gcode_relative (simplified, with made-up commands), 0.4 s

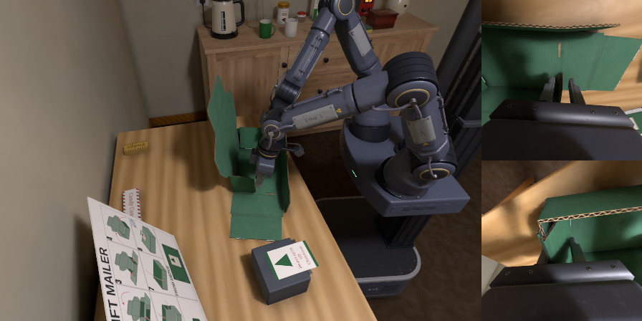R 497 -91 38, 34 -4 -94, 17 99 2, 31. L 538 150 76, 17 -3 -98, 18 98 0, 27. Base. Camera 627 787 758, -4 -73 -68, -100 6 -1

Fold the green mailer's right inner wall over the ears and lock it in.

T1 G91 G1 X-0.1 Y-0.1 Z0.0 A-0.1 B0.0 C0.4 S19.1
